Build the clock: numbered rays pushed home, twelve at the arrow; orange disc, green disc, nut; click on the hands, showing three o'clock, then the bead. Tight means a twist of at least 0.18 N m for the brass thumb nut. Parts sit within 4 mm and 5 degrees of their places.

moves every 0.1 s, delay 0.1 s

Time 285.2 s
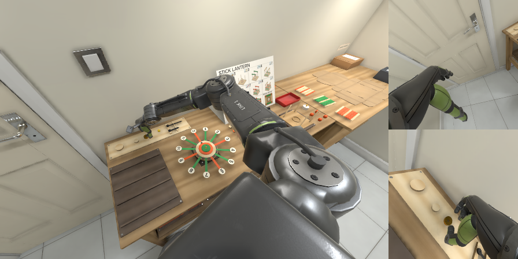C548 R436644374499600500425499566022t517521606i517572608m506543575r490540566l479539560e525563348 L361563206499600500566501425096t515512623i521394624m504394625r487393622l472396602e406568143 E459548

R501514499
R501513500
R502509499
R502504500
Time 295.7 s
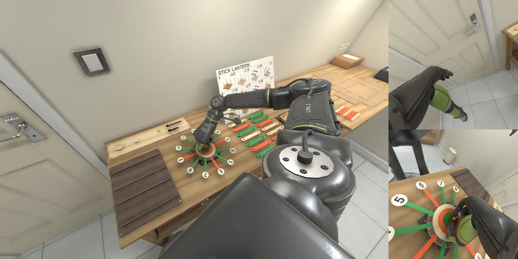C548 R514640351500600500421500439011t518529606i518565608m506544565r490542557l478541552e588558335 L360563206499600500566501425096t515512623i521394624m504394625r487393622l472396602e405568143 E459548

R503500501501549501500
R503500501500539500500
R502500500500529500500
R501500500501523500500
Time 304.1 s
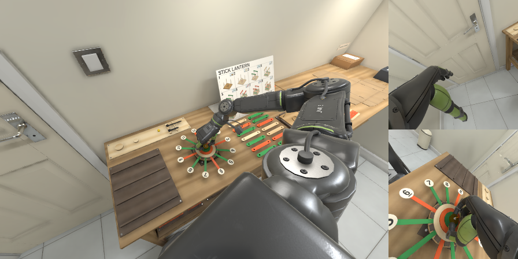C548 R514641351499600500405499468010t517529606i518564608m506543565r490541558l478541552e593555331 L360563206499600500566501425096t515512623i521394624m504394625r487393622l472396602e405568143 E459548

R502500500501531500500
R502500500501523501500
R502500500500520501500m500501499r499501499
R501500500500520500500
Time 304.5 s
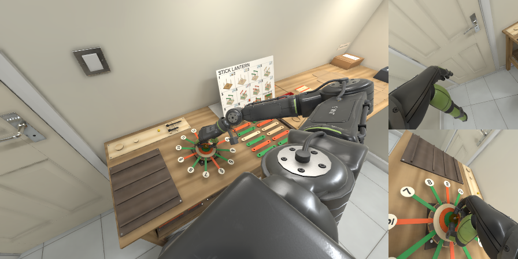C548 R515641352499600501400499508011t518529606i518564608m506544563r490542557l478542551e598553326 L360563206499600500566501425096t515512623i521394624m504394625r487393622l472396602e405567143 E459548

R501499499500520500500
R501499499500520500500
R501500499499520500500
R500500499499520500500
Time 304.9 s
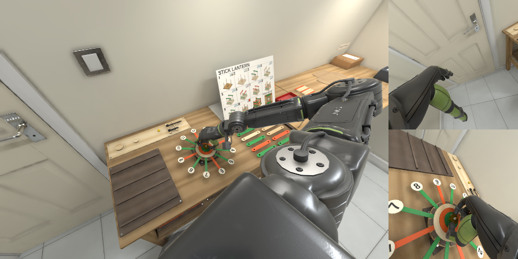C548 R515641351499600501407499537011t517529606i518564608m506545563r490542556l478542551e600552325 L360563206499600500566501425096t515512623i521394624m504394625r487393622l472396602e405567143 E459548

R501499499500521500500
R501499500500521500500
R501500500500525500500
R500500499500533500500
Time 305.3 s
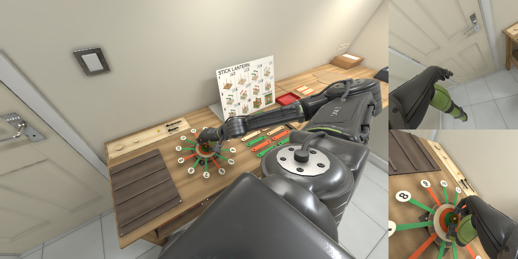C548 R515641351499600501429499571011t517529606i518564608m506545563r490542556l478542551e599553326 L360563206499600500566501425096t515512623i521394624m504394625r487393622l472396602e405567143 E459548

R500499499500539500500
R500499500500546500500e475512524
R500500500500552500500
R499499499500555500500
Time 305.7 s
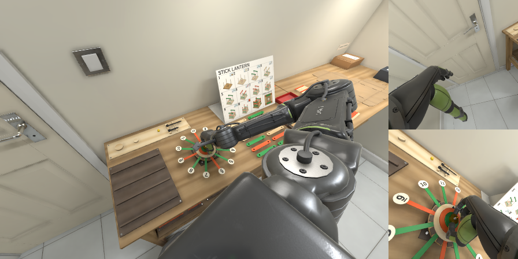C548 R515641351499600502483498598011t517529606i518564608m506545563r490542556l478542551e588558335 L360563206499600500566501425096t515512623i521394624m504394625r487393622l472396602e405568143 E459548

R500500498500556499500
R500500499500556499500
R500499499499556499500e457518516
R500499498499553499500
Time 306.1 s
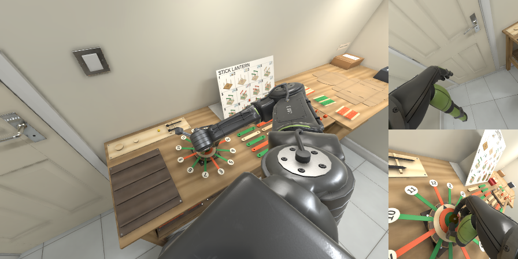C548 R515641351499600502562499578011t517529607i518564608m506545563r490542556l478542551e570567344 L360563206499600500566501425096t515512623i521394624m504394625r487393622l472396602e405568143 E459548

R500500498499549500500e473510507
R500499499499536500500t500502499i500497499
R500499499499521500500t500499500i500501500
R500499499500510500500t500497500i500503500
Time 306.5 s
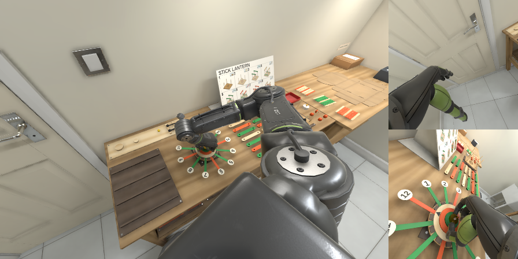C548 R515641350500600501594500533012t517528607i518566608m506545563r490542556l478542551e562570345 L360563206499600500566501425096t515512623i521394624m504394625r487393622l472396602e405568142 E459548

Rt500495501i500504500
Rt499494500i499505500m500499504r500500503l500499503
Rt499497500m500498507r500499504
Ri499502499m500499508r501497504l501498506
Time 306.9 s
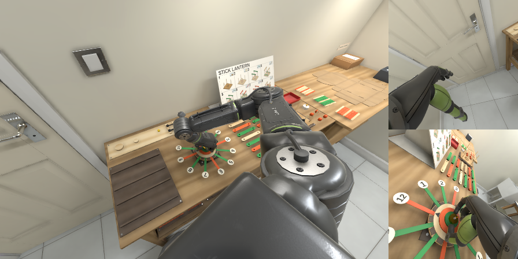C548 R515641350500600501595500532020t516523607i517571608m506543568r490542559l478541553e561570346 L360563206499600500566501425096t515512623i521394624m504394625r487393622l472396602e405568143 E459548

Rm500500506r500499505l500499504
Rm500500505r500499505l500500503
Rl500500502
R501500500500498500500m500500502
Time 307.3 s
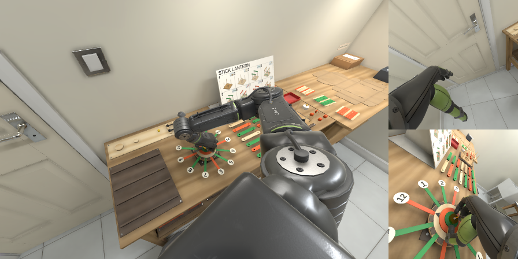C548 R515641350500600501595500532019t516523607i517571607m506543573r490540564l478540557e561570346 L360563206499600500566501425096t515512623i521394624m504394625r487393622l472396602e405568143 E459548

R501499500500493500500r500500502l501500501
R501499500500484500500l501500501
R502499500500469500500
R502499501500456500500
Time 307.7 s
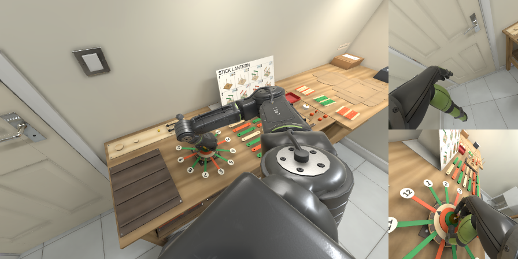C548 R515641350500600501583499556020t516523607i517571607m506543574r490540566l479540559e565569345 L360563206500600500566501425096t515512623i521394624m504394625r487393622l472396602e405568143 E459548

R501499501500449500500l500499501
R502499500500446500500e537481488
R502499500500444500500
R501499501500445500500
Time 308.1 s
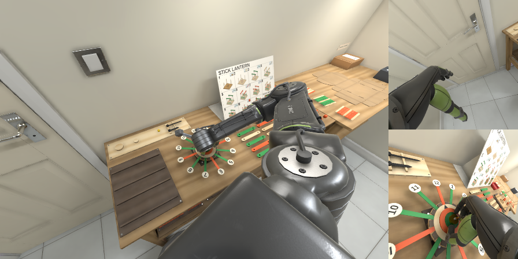C548 R515641351500600501517498599020t516523607i517571607m506543574r490540566l478539559e580562340 L360563206499600500566501425096t515512623i521394624m504394625r487393622l472396602e405568143 E459548

R501500501500445500500
R501500500499447501500
R502499501500454501500
R501499501500459501500
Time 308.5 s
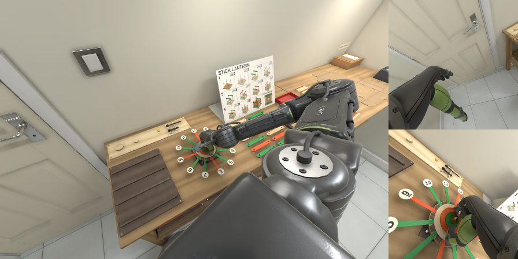C548 R515641351500600502443499582020t516523607i517571607m506543574r490540566l478539560e596555328 L360563206499600500566501425096t515512623i521394624m504394625r487393622l472396602e405568143 E459548

R501500501499465501500
R500499502500473501500
R500499502500478501500
R500499501500480500500
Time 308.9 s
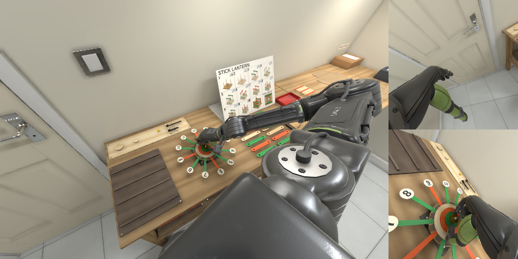C548 R515641351499600501413499549020t516523607i517571607m506543574r490540566l478539560e600552325 L360563206499600500566501425096t515512623i521394624m504394625r487393622l472396602e405568143 E459548

R501499501500480500500
R501500501500480500500
R500500501501480500500
R499500500501479500500
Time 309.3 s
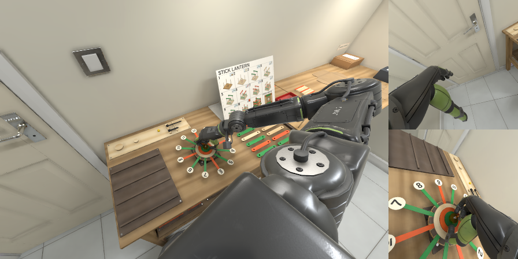C548 R515641352499600501402499521020t516523607i517571607m506543574r490540566l478539560e599552325 L360563206499600500566501425096t515512623i521394624m504394625r487393622l472396602e405568143 E459548

R499500500500479500500
R499499500500479500500
R500499500500478500500
R500500499499470500500
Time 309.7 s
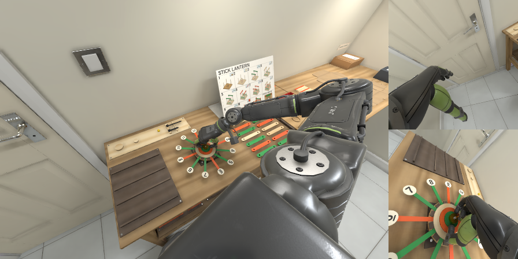C548 R515641351499600501401499489020t516523607i517571607m506543574r490540566l478539560e596554328 L360563206499600500566501425096t515512623i521394624m504394625r487393622l472396602e405568143 E459548

R499500499499458500500
R498499499500450500500e471510524
R499499499500447500500
R499499500500445500500
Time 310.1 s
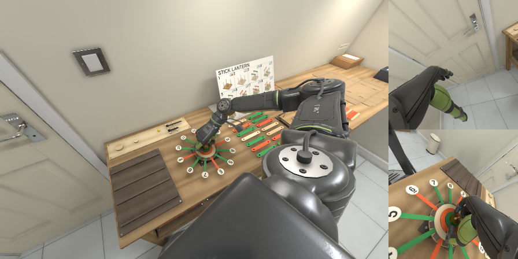C548 R514641351499600500431499428020t516523607i517571607m506543574r490540566l478539560e585558337 L360563206499600500566501425096t515512623i521394624m504394625r487393622l472396602e405568143 E459548

R500500499500444500500e459510523
R500500499500444500500
R501500499500444499500e460504517
R501500499501444499500
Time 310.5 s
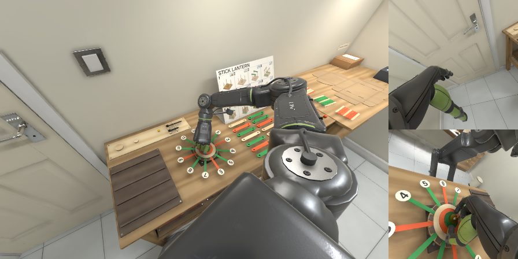C548 R514641350498600498508499400020t516523607i517571607m506543574r490540566l478539560e568562345 L360563206499600500566501425096t515512623i521394624m504394625r487393622l472396602e405568142 E459548

R501499499501445499500
R502500499501446500500e473499508
R502500499501449500500
R502499500501459500500t501505500i500495501
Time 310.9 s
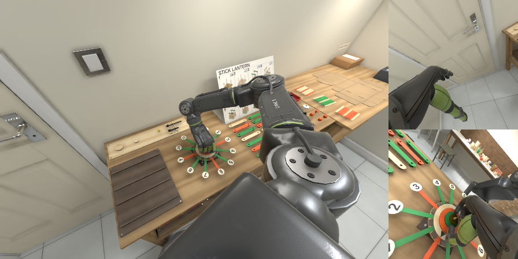C548 R514641350499600499578500437020t516523607i517571607m506543574r490540566l478539560e558561348 L360563206499600500566500425096t515512623i521394624m504394625r487393622l472396602e405568142 E459548

R501500500500475500500
R501500499i501495500
R501500499501503500500i501494500
R501500500501518500500i500499499
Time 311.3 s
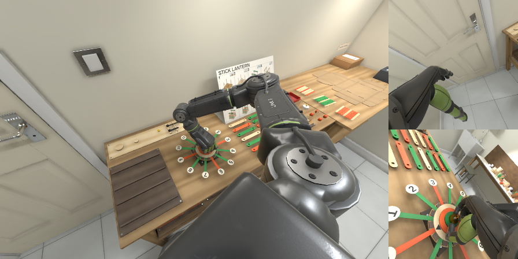C548 R514641350500600500589500454012t517528607i518566608m506543574r490540566l478539560e556561349 L360563206499600500566501425096t515512623i521394624m504394625r487393622l472396602e405568143 E459548

R501499500500535500500t500498499i500499499e509500498
R500499500500547500500t500501498i500497498m500500498r500501498l501500499
R500499501500553500500t501505497i501494497m500500497r500500497l501500497
R501500501500555500500i501493497m500500497
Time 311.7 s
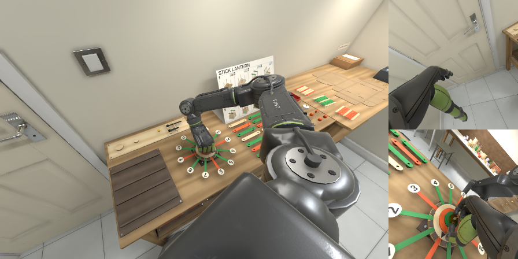C548 R514641350500600500533500406011t517528605i518564607m506544572r490540564l479539558e562562347 L360563206499600500566501425096t515512623i521394624m504394625r487393622l472396602e405568142 E459548

R501499501500555501500t501506499i501492498m500500497r500500497l501500497e533496489
R502499501500555501500m500500497r500500497l501501497
R502500501500555500500i501492497m500500497
R502500500500555500500m500500497r500500497l500500498
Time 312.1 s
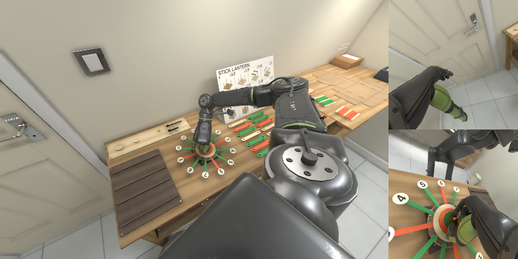C548 R514641351500600499453499412011t517528606i518564608m506544568r490540561l479540554e577560341 L360563206500600500566501425096t515512623i521394624m504394625r487393622l472396602e405568143 E459548

R503500500501555501500m500500497l500500498
R503500500501553501500
R503500500500549500500m500500497r500501497l500501498
R503500500500545500500
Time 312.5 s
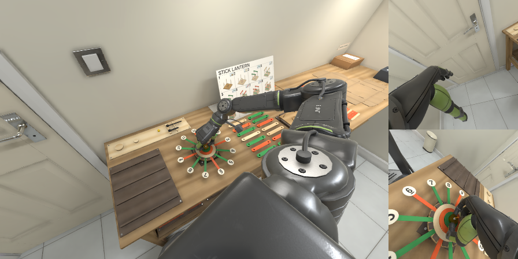C548 R514641351499600500407499463011t517529606i517564608m506544565r490540559l479540553e593556331 L360563206499600500566501425096t515512623i521394624m504394625r487393622l472396602e405568143 E459548

R503500500501534501500
R502500500501524501500m500501498r500501499l500501499
R502500499500521500500
R502500499500520500500
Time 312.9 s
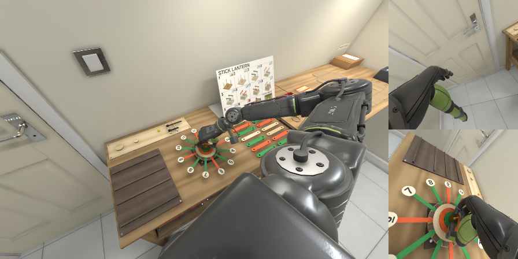C548 R515641352499600500401499510011t518529606i518564608m506545563r490541557l478541551e598553327 L360563206499600500566501425096t515512623i521394624m504394625r487393622l472396602e405568143 E459548

R502500499500520500500r499501499l500501500
R501500499500520500500
R501500498500520500500
R501500498500519500500
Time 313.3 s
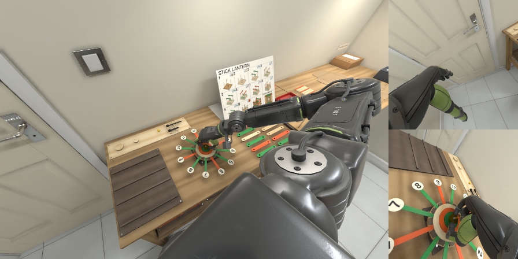C548 R515641352499600501407499536011t517529606i517564608m506545562r490542556l478542551e600552325 L360563206499600500566501425096t515512623i521394624m504394625r487393622l472396602e405568143 E459548

R501500498500520500500
R501500499500520500500
R501500498500523500500
R501500498500531499500
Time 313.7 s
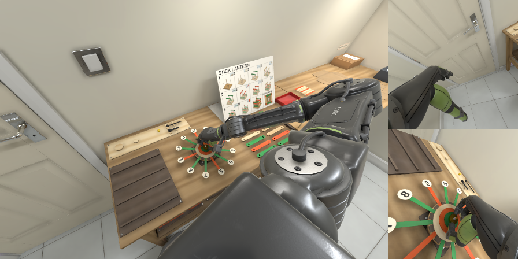C548 R515641352499600501423498563011t517529606i517564608m506545562r490542556l478542551e599553325 L360563206499600500566501425096t515512623i521394624m504394625r487393622l472396602e405568143 E459548

R500500499500537500500
R500500499500543500500
R500500499500550500500e467516528
R500500499500555500500
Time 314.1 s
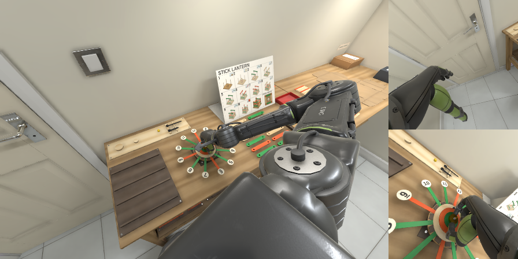C548 R515641351499600501477498597011t517529606i517564608m506545562r490542556l478542551e590558333 L360563206499600500566501425096t515512623i521394624m504394625r487393622l472396602e405568143 E459548

R499499499500556499500
R499500498499555499500e451519525
R499500498499555499500
R499499499500553499500
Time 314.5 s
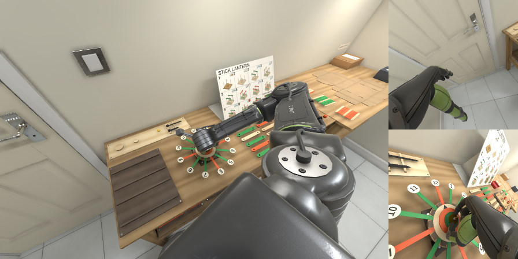C548 R515641351499600501557500582011t517529607i518564608m506545562r490542556l478542551e571566343 L360563206499600500566501425096t515512623i521394624m504394625r487393622l472396602e405568143 E459548

R499500499500551499500
R500500499499541499500t500503499i501496499
R500499499499526500500t501500500i500499500e488502503
R500499499499513500500t500498500i500502500
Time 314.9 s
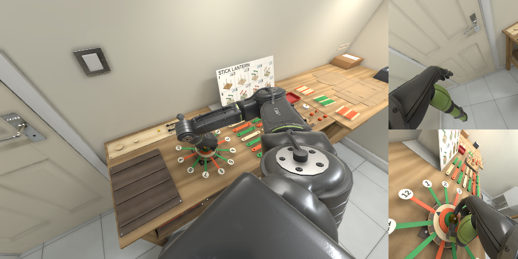C548 R515641350500600502593500536011t517528607i518565608m506545562r490542556l478542551e562570345 L360563206499600500566501425096t515512623i521394624m504394625r487393622l472396602e405568143 E459548

Rt500495501i500504499
Rt499494500i499506499m500499503r500499502l500499501
Rt500496500m500499507r501497503l501498505
Rt500499499m500499509r500499506l500499503
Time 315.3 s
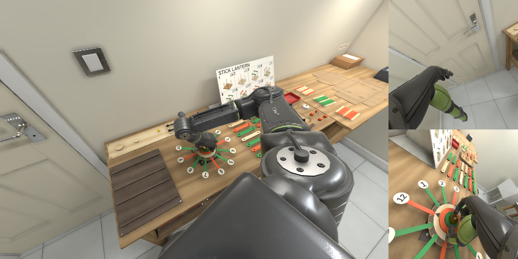C548 R515641350500600501594500533020t516523607i517570608m506544565r490541558l478541552e562570346 L360563206499600500566501425096t515512623i521394624m504394625r487393622l472396602e405568143 E459548

Ri500501500l501498505
Ri500499500m500500505r500500503l501499504
Ri500499500r500500502
Rr500500502l500500502
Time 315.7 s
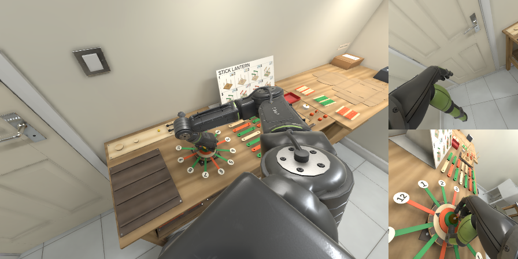C548 R515641350500600501594500533019t517523606i517570608m506543573r490540563l479539558e562570346 L360563206499600500566501425096t515512623i521394624m504394625r487393622l472396602e405568143 E459548

R500500500m500500501r500500502l500500502
Rr500500502
Rr500500502
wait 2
R501500500500495500500
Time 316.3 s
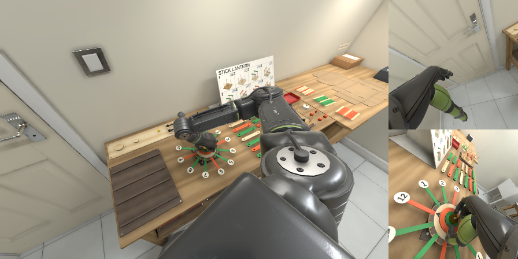C548 R515641350500600501594500533019t517523606i517570608m506543574r490540566l479539560e561570346 L360563206499600500566501425096t515512623i521394624m504394625r487393622l472396602e405568143 E459548

R501500500500488500500
R501499500500474500500
R502499500500459500500
R502499500500450500500
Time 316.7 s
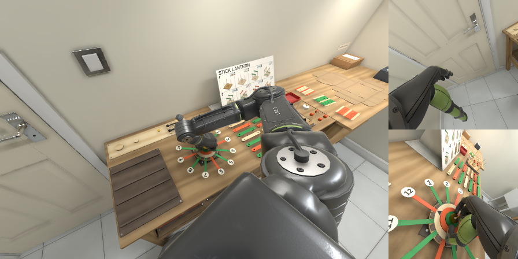C548 R515641350500600501581499559019t517523606i517570608m506543574r490540566l479539560e566568345 L360563206500600500566501425096t515512623i521394624m504394625r487393622l472396602e405568143 E459548

R502499501500447500500
R502499501500446500500e542480484
R501499501500445501500
R501499500500445501500
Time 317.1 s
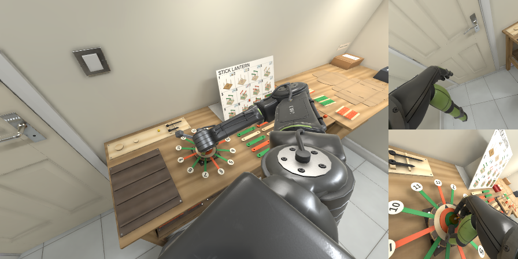C548 R515641351500600501513499599019t517523606i517570608m506543574r490540566l479539560e583561338 L360563206499600500566501425096t515512623i521394624m504394625r487393622l472396602e405568143 E459548

R501499500500446500500
R501499501500451501500
R501499501500457501500
R501500501500463501500
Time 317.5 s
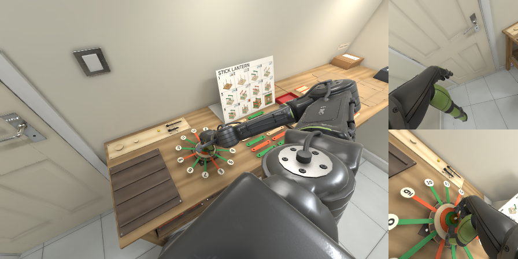C548 R515641351500600502440499580019t517523606i517570608m506543574r490540566l479539560e597554327 L360563206499600500566501425096t515512623i521394624m504394625r487393622l472396602e405568143 E459548

R501499502500471501500
R500499502500477501500
R500499501500480500500
R501500501500480500500
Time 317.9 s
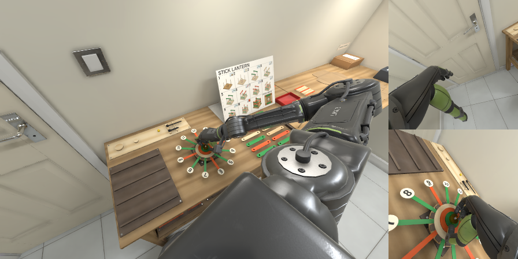C548 R515641351499600501412499548019t517523606i517570608m506543574r490540566l479539560e600552325 L360563206499600500566501425096t515512623i521394624m504394625r487393622l472396602e405568143 E459548

R500500501500480500500
R500500501500480500500
R500499501500480500500
R500499500500479500500
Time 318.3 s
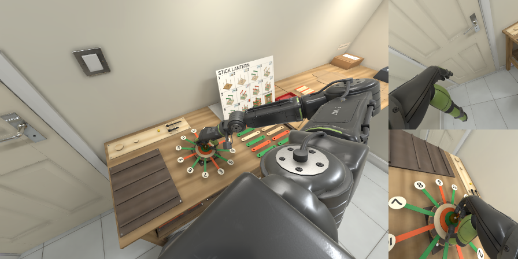C548 R515641352499600501402499520019t517523606i517570608m506543574r490540566l479539560e599553326 L360563206499600500566501425096t515512623i521394624m504394625r487393622l472396602e405568143 E459548

R499500500500478500500
R499500500500479500500
R500500499500474500500
R500499499500462500500
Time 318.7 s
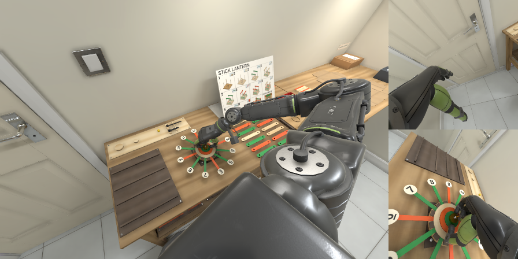C548 R515641351499600501402499481019t517523606i517570608m506543574r490540566l479539560e595555329 L360563206499600500566501425096t515512623i521394624m504394625r487393622l472396602e405568143 E459548

R499499499500452500500e474509523
R498500499500447500500
R498499500500445500500
R500500498499445499500
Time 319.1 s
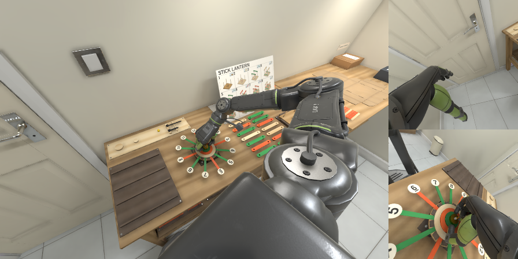C548 R514641351498600500435499424019t517523606i517570608m506543574r490540566l479539560e582559339 L360563206499600500566501425096t515512623i521394624m504394625r487393622l472396602e405567143 E459548

R500500499500444499500e460507520
R501500499500444500500
R501499499500444500500
R501499499501445499500e467500511
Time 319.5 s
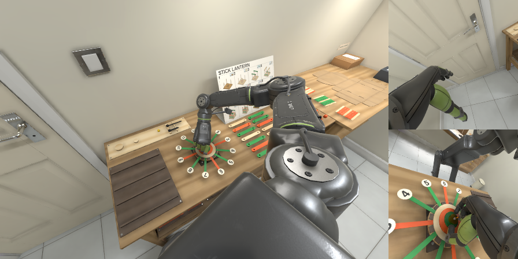C548 R514641350498600499512499401019t517523606i517570608m506543574r490540566l479539560e566562346 L360563206499600500566501425096t515512623i521394624m504394625r487393622l472396602e405568142 E459548

R501500500501445499500
R502500500501447500500
R502500499501455500500t501505500i501495500
R502499499501470500500e490495503
